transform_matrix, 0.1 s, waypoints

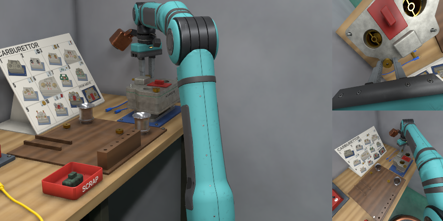R 782 -250 123, 0 0 -100, -13 99 0, 30. Camera -736 673 539, 80 -53 -30, -55 -83 0
matrix: -0.992 -0.130 -0.002 0.782 -0.130 0.992 -0.001 -0.250 0.003 -0.001 -1.000 0.123; gripper: 0.030

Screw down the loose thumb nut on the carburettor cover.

matrix: -0.759 -0.651 -0.002 0.782 -0.651 0.759 -0.001 -0.250 0.003 0.001 -1.000 0.123; gripper: 0.029
